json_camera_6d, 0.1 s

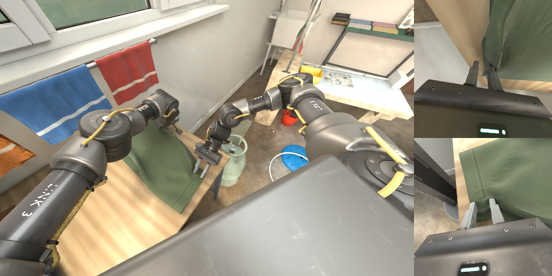R -34 154 616, -42 88 21, -81 -47 36, 29. L -231 -73 785, -32 15 94, -82 46 -35, 20. Base. Head -25 53. Camera 608, 0 -61 -79
{"right": {"position": [-0.034, 0.154, 0.616], "rotation": [-0.416, 0.023, -0.909, -0.808, -0.468, 0.358], "gripper": 0.029}, "left": {"position": [-0.231, -0.073, 0.785], "rotation": [0.483, 0.876, 0.020, -0.817, 0.458, -0.350], "gripper": 0.020}, "base": [0.000, 0.000, 0.000], "head": [-0.436, 0.918]}

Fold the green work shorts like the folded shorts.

{"right": {"position": [-0.029, 0.147, 0.618], "rotation": [-0.419, 0.031, -0.907, -0.808, -0.469, 0.357], "gripper": 0.045}, "left": {"position": [-0.219, -0.088, 0.763], "rotation": [0.486, 0.874, 0.012, -0.818, 0.460, -0.346], "gripper": 0.020}, "base": [0.000, 0.000, -0.001], "head": [-0.436, 0.918]}
